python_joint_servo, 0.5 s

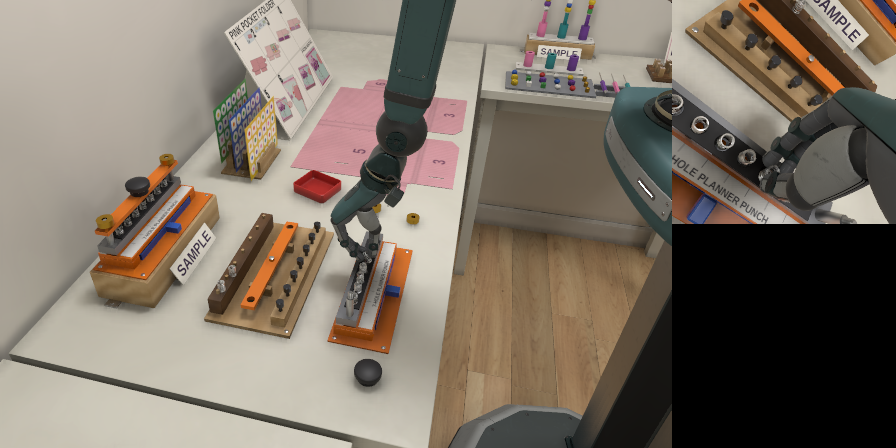R joints 13 55 119 -12 0, 474 -78 870, -30 7 -95, 93 -21 -31, 3, tips 15 36 124, 24 56 126, 6 54 125. Torso joints 801. Base. Camera 469 657 1486, 6 -79 -60, -100 -8 0
arm.servo_j([0.223, 0.952, 2.071, -0.210, 0.001])
arm.gripper.move(0.003)
arm.move_thumb(0.015, 0.036, 0.124)
arm.move_index(0.024, 0.056, 0.126)
arm.move_middle(0.006, 0.054, 0.125)
torso.move(0.801)
base.move(0.000, 0.000, 0.000)

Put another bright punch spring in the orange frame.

arm.servo_j([0.224, 0.981, 2.135, -0.437, 0.001])
arm.gripper.move(0.000)
arm.move_thumb(0.015, 0.043, 0.122)
arm.move_index(0.023, 0.051, 0.124)
arm.move_middle(0.006, 0.050, 0.124)
